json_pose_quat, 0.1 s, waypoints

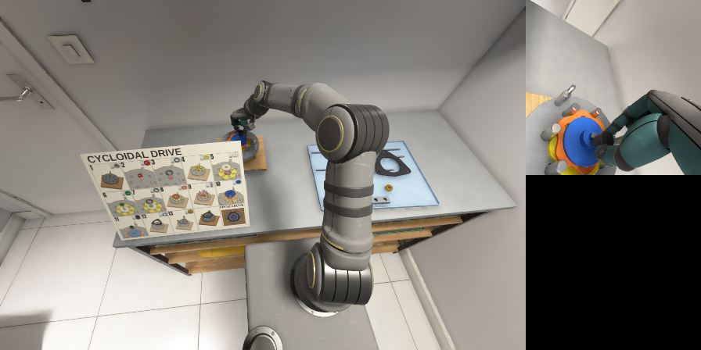R 569 174 142, 0 0 -100, 65 76 0, 6, tips 12 27 104, 13 53 105, 5 38 53. Base. Head -6 57. Camera 10 152 690, 55 -6 -83, -10 -99 0
{"arm": {"position": [0.569, 0.174, 0.142], "rotation": [0.000, 0.345, 0.939, -0.001], "gripper": 0.006, "thumb": [0.012, 0.027, 0.104], "index": [0.013, 0.053, 0.105], "middle": [0.005, 0.038, 0.053]}, "base": [0.000, 0.000, 0.000], "head": [-0.103, 0.987]}

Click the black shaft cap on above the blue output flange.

{"arm": {"position": [0.569, 0.185, 0.144], "rotation": [0.001, 0.326, 0.946, 0.000], "gripper": 0.000, "thumb": [0.014, 0.044, 0.098], "index": [0.016, 0.038, 0.099]}, "base": [0.000, 0.001, 0.000], "head": [-0.107, 0.987]}
